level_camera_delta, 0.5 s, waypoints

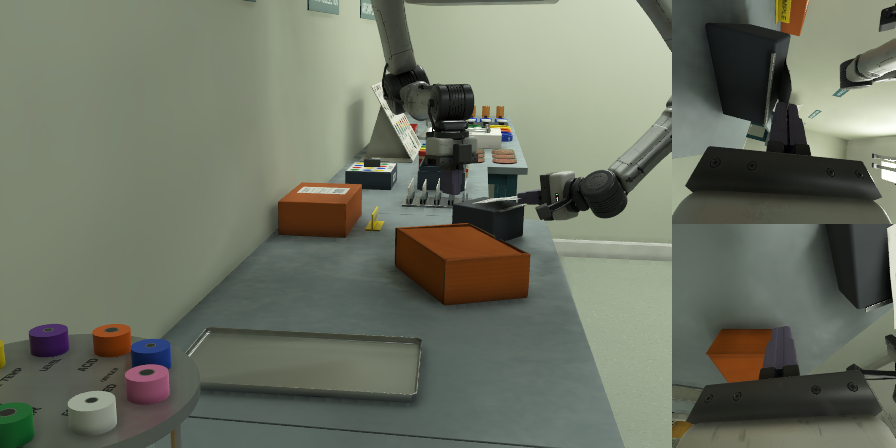R 235 300 1593, 2 100 -4, 89 0 45, 0. L 406 332 1657, -71 17 69, -12 -98 12, 0. Base. Camera 432, 0 23 97, 100 0 0

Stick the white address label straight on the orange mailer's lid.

R499500500500499500501 L510460490500500500500 B500500500
